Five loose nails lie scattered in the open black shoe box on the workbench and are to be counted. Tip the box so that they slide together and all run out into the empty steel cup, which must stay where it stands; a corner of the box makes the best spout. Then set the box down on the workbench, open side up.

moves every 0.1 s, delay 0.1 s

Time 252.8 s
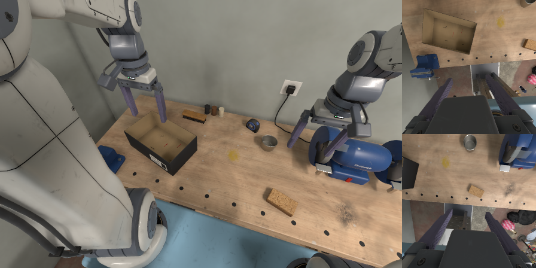C549 R569597321500600500595500470080e554504255 L461589343500600500596500470080e463503273

hold
L502504505501498500500
L505510514502496501494
L508518524503492501500
L511524533504489501495
L512530540506486502500
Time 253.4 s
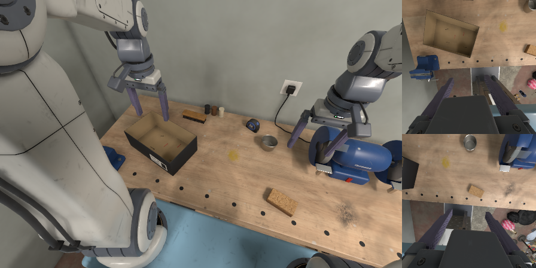C549 R569597321500600500595500470080e554504255 L463593348499600502597501476069e463503277

L514535546507484502494
L515538549508483502500
L514540549508481502495
L514541549509480503500
L513543549509479503494
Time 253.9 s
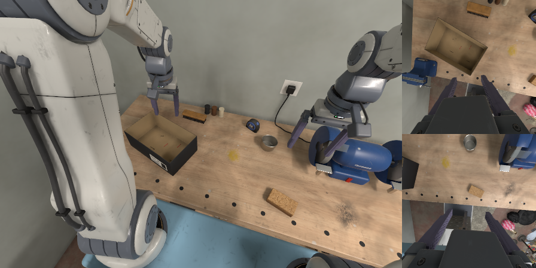C549 R569597321500600500595500470080e554504255 L469609368494599511600506501058e465506297

L512544548510478503500
L510544546510477503500
L508544542511477503500
L506543538511477503500
L504542534511477503500
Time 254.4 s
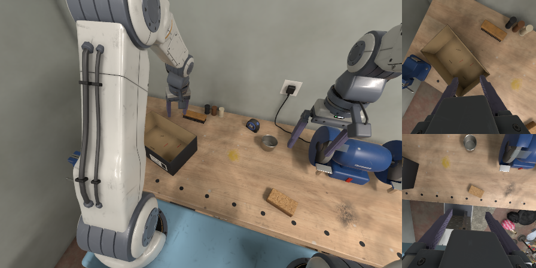C549 R569597321500600500595500470080e554504255 L473628388483596521593508535052e472517318

L502540530510477503500
L500539526510477503500
L499538522510477503500
L497535517510478502500
L496531513509480502500
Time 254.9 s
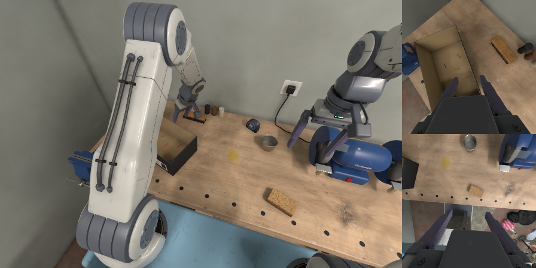C549 R569597321500600500595500470080e554504255 L474645400471592526576505565052e479531334

L496525509508483502500
L496519506506486502500
L497513503504491501500
hold
L499502500501498500500
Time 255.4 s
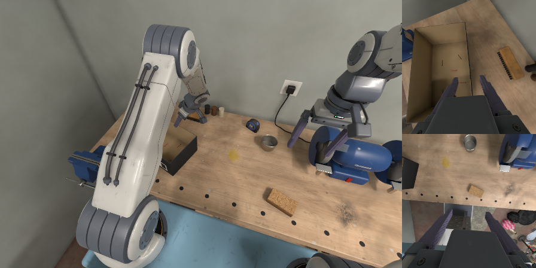C549 R569597321500600500595500470080e554504255 L472654403463589528560501580052e483541340

hold
hold
L500501500
L498509501
L496519503
L494528505
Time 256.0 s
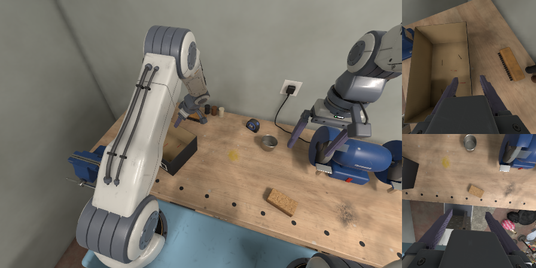C549 R569597321500600500595500470080e554504255 L472656403462588528559500581052e483542341

L494532506
L494532506
L494531505
L495526504
L496520503
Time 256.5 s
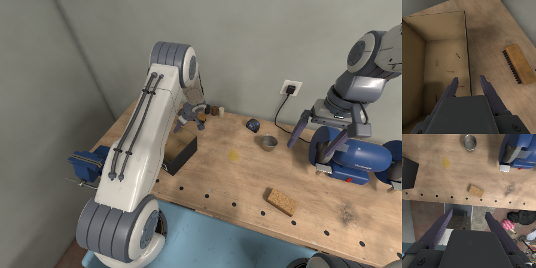C549 R569597321500600500595500470080e554504255 L469669405462588528559500581052e482553347

L498512502
hold
hold
L500500500500500500460
L500500500500500500460
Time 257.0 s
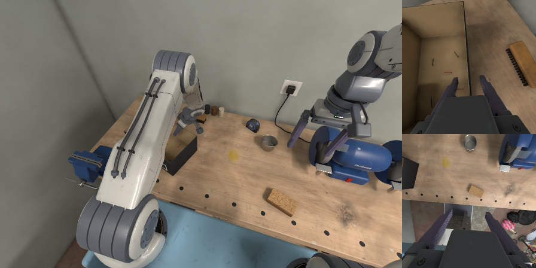C549 R569597321500600500595500470080e554504255 L468674406462588528559500581052e482557348

L500499500500500500460
hold
hold
hold
L500494499
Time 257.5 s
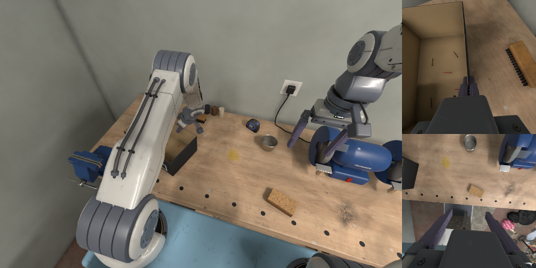C549 R569597321500600500595500470080e554504255 L468674406462588528559500581002e482557348

L500489499
L500481500
L500476500500501501500
L499473500
L500472499
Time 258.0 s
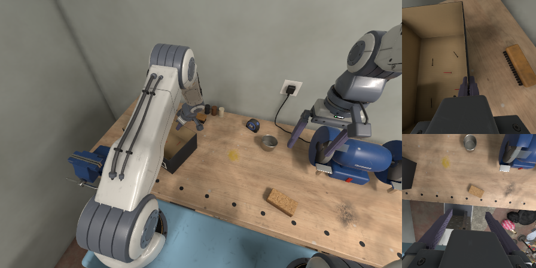C549 R569597321500600500595500470080e554504255 L468668406462588528559500580002e482553347

L500476500
L500481499
L500488499
hold
hold
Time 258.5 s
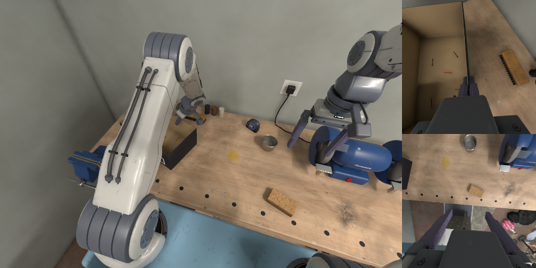C549 R569597321500600500595500470080e554504255 L468659406462588528560500580002e481546343

hold
L508493499500501498500
L518486497500502496500
L530477495500503493500
L537473493500504490500
L544468493501504488500
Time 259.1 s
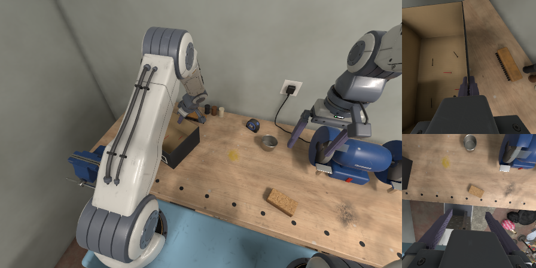C549 R569597321500600500595500470080e554504255 L473655405466590529561497579002e482542341

L549464491501505486500
L553461491501505486500
L554461490501506485500
L555462490500506484500
L556462490500506484500
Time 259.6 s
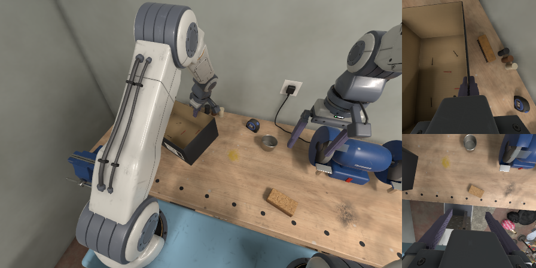C549 R569597321500600500595500470080e554504256 L494640402487594532564483575002e484530331

L557462490500506484500
L557463490500506483500
L558464490499506482500
L559466490499506482500
L561467490499507481500
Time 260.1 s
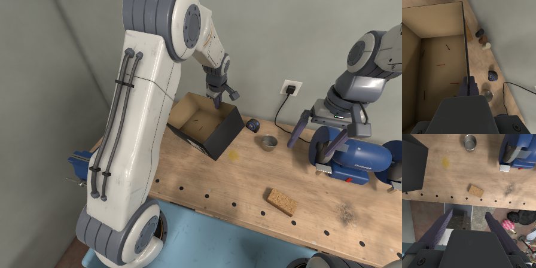C549 R569597321500600500595500470080e554504256 L518624397513594532564467569002e485522322

L562469490498507481500
L563470491498507480500
L564473491497507480500
L565477491497507479500
L565479491496507479500
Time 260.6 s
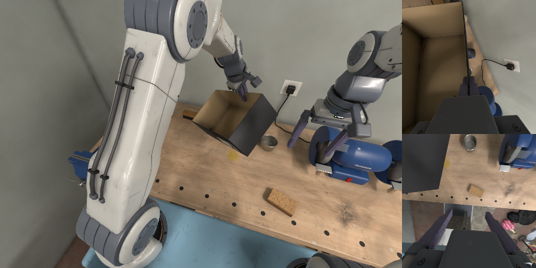C549 R569597321500600500595500470080e554504255 L545611393542586527559451564002e488521319

L565483492496507479500
L566487492496508479500
L566492493495508479500
L566496494495508479500
L563500495494507480500
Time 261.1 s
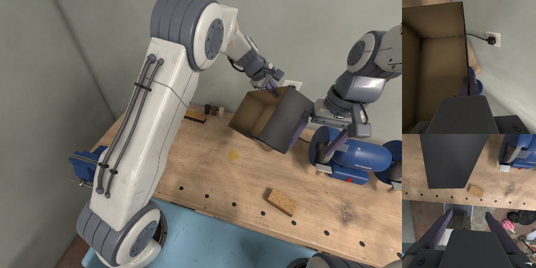C549 R569597321500600500595500470080e554504255 L574604390570570516549437561002e494528323

L560503496494507481500
L554505496494506483500
L546506497495505485500
L536507498495504488500
L527506499496503491500
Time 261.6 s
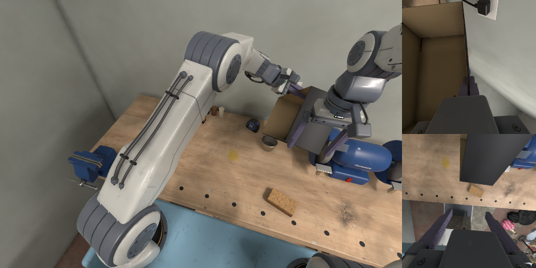C549 R569597321500600500595500470080e554504255 L599604388587549504537431562002e504543331

L516504500
hold
hold
hold
L494501502499500497500
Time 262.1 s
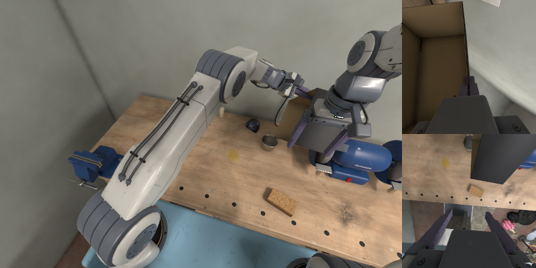C549 R569597321500600500595500470080e554504255 L606606388591542500533430563002e508551334

L488501504498500494500
L481502507497500491500
L478502508496500489500
L476502509496500489500
L475502510495500488500
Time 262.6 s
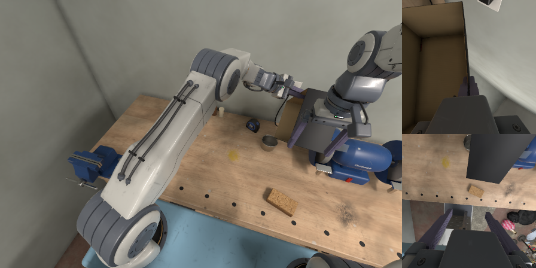C549 R569597321500600500595500470080e554504255 L601607390594534499527429565002e505552336

L475502510495500488500
L474504510495500488500
L473504511496500489500
L473505510496500489500
L473505511495500488500
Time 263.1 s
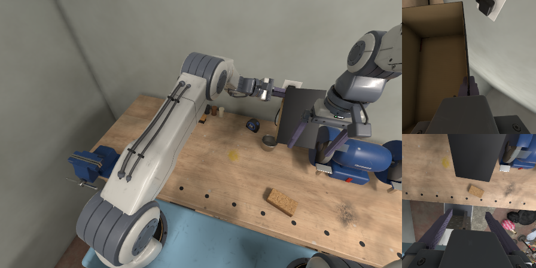C549 R569597321500600500595500470080e554504255 L591608394598519497515430570002e499556342

L473506510495500488500
L473506510495500488500
L473507510495500488500
L474508510495500488500
L474508510496500488500
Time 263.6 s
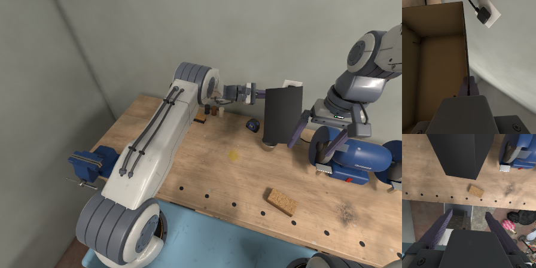C549 R569597321500600500595500470080e554504255 L578611398600500496502434575002e493565347

L474509510496499488500
L475509510495500488500
L475510510495500488500
L475511510495500489500
L475512510496499489500
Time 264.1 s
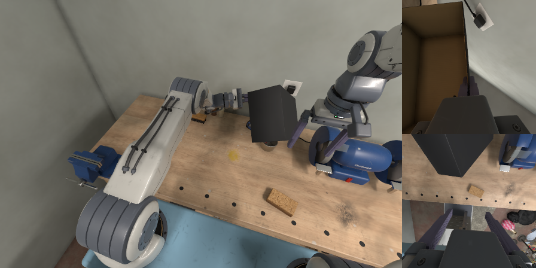C549 R569597321500600500595500470080e554504255 L567615403598482497491440579002e488578352

L477512509495500489500
L480512508496500490500
L484510506497500491500
L490506503
hold
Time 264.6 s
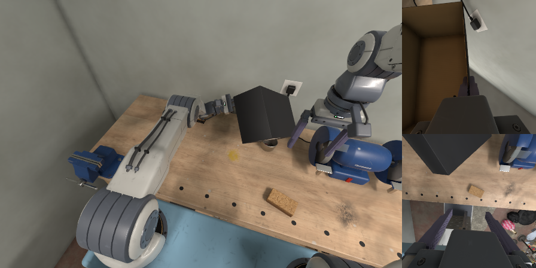C549 R569597321500600500595500470080e554504255 L558620407594467499482446582002e484594353

L499500501499500499500
hold
hold
hold
hold
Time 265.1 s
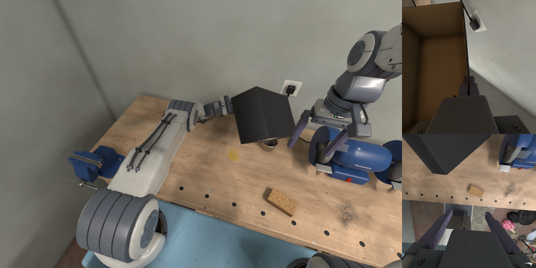C549 R569597321500600500595500470080e554504255 L557621407594465499481448583002e483596353

hold
L507495497501500503500
L516490494503500507500
L526485489505500512500
L533482486506500516500
L540481484507500519500
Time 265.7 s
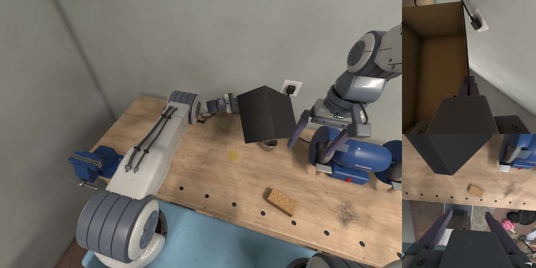C549 R569597321500600500595500470080e554504255 L562617405596474498486443581002e485588353

L544480482508500520500
L548482480508501521500
L549484480508501522500
L549486480508500522500
L549488480508500522500
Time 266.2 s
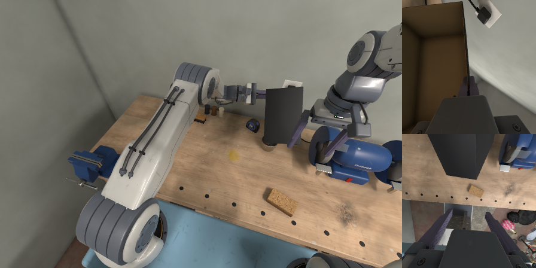C549 R569597321500600500595500470080e554504255 L582610397600505496506432573002e494564347

L546490481508500522500
L540491482508499522500
L525491485509498521500
L508491488508497521500
L483492494508496521500
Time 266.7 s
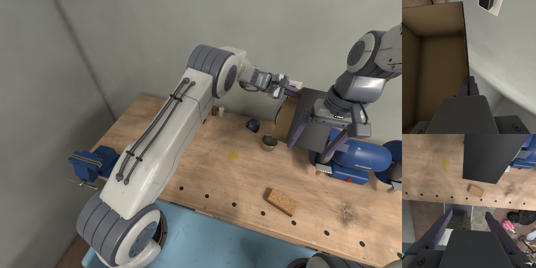C549 R569597321500600500595500470080e554504255 L599606389593538501528429565002e503550336

L463493499507494521500
L447495502507493521500
L438498504506493521500
L433502506505493522500
L430507507505492522500
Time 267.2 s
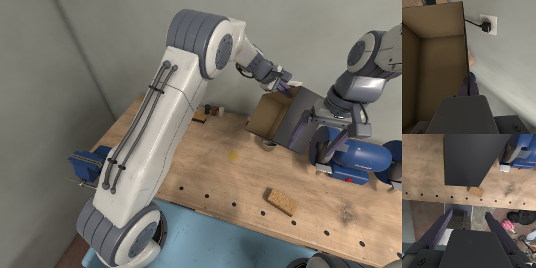C549 R569597321500600500595500470080e554504256 L581604389576564514545434561002e498532326

L430511507505492522500
L429515508504492522500
L430519509503492522500
L430523510502492522500
L431527510502492522500
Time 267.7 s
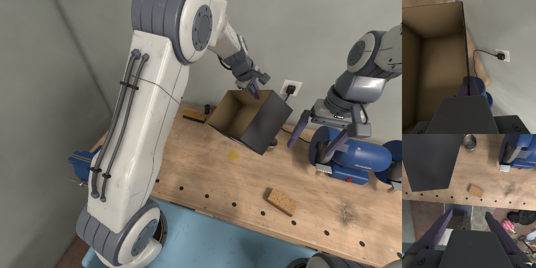C549 R569597321500600500595500470080e554504256 L551609393549583526557447563002e489522320

L432530510502493521500
L434532510502493520500
L435534510501493520500
L436536510500493520500
L437537510500493519500
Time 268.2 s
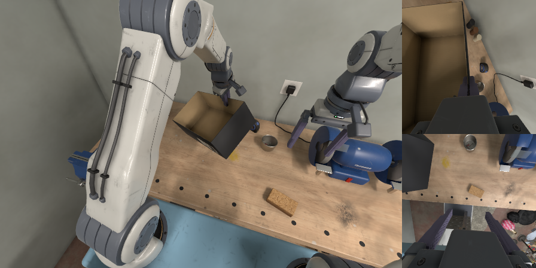C549 R569597321500600500595500470080e554504255 L523622397519592533564463567002e485521321

L438539510499493518500
L440539510499493518500
L441540510499494518500
L441540510499494517500
L442541510499494516500
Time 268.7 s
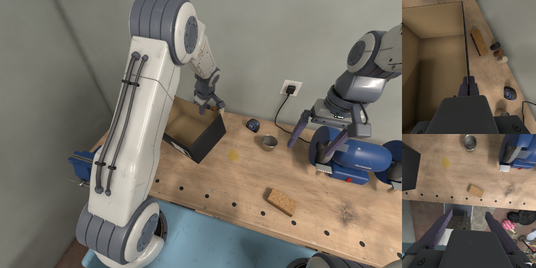C549 R569597321500600500595500470080e554504255 L497639401491594532565481574002e484528329

L443542510499494516500
L448544509499495515500
L453545508499496514500
L464545506499496510500
L474544504499497507500
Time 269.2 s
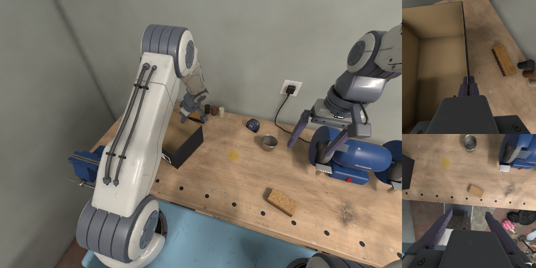C549 R569597321500600500595500470080e554504255 L474658405469590529561496579002e482541341

L485538502499499504500
L492532501500499503500
L496524500
L498517500500500501500
L499510500
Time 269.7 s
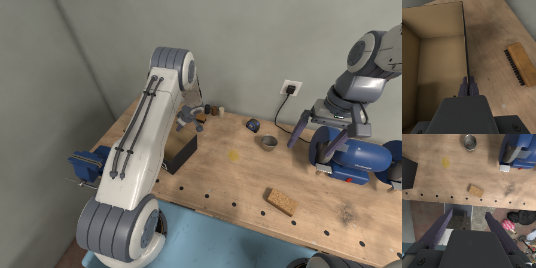C549 R569597321500600500595500470080e554504255 L468672406463589528559499580002e482555348

hold
hold
hold
hold
L500500500500500500540
L500500500500500500540
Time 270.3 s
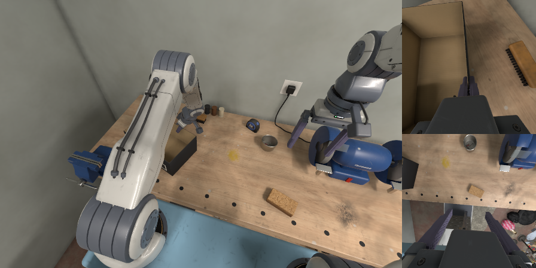C549 R569597321500600500595500470080e554504255 L468674406462588528560500580002e482557349

L500500500500500500532
hold
hold
hold
L501495499
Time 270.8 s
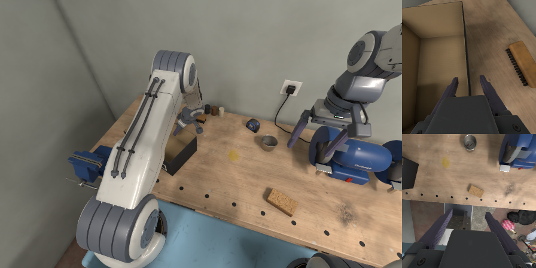C549 R569597321500600500595500470080e554504255 L468674406462588528560500580052e482557349

L503486497
L505474496
L507465495
L508459494
L509455493
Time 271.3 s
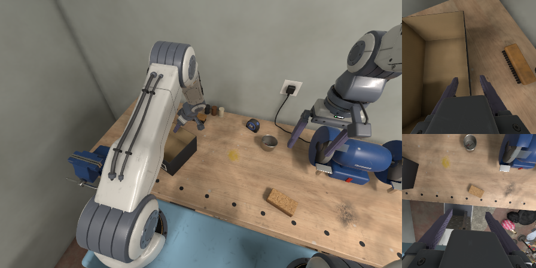C549 R569597321500600500595500470080e554504255 L470665405463588528560500580052e482551346

L509455493
L508458493
L507465495
L506473495
L504482497
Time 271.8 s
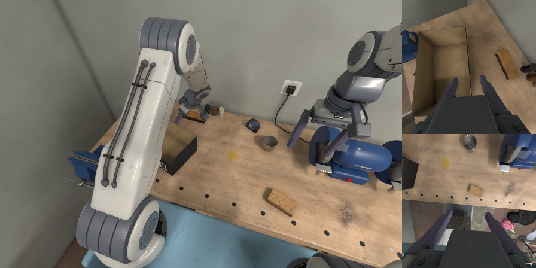C549 R569597321500600500595500470080e554504256 L473648402463588528560500580052e483538338

L502490498
hold
hold
hold
hold
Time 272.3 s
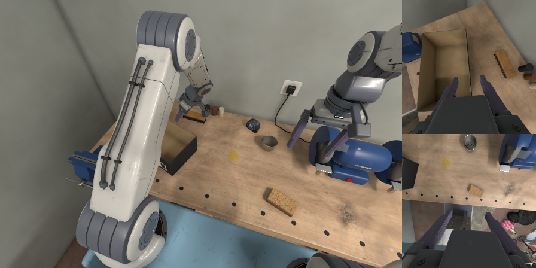C549 R569597321500600500595500470080e554504255 L474644402463588528560500580052e483535335

hold
hold
hold
hold
hold
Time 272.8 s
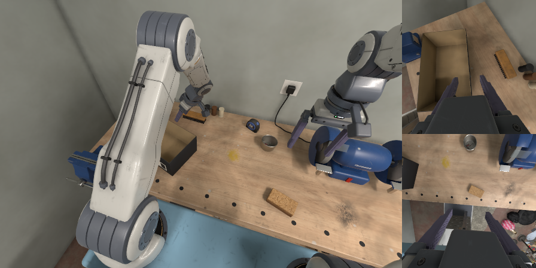C549 R569597321500600500595500470080e554504255 L474644402462588528560500580052e483535335

done
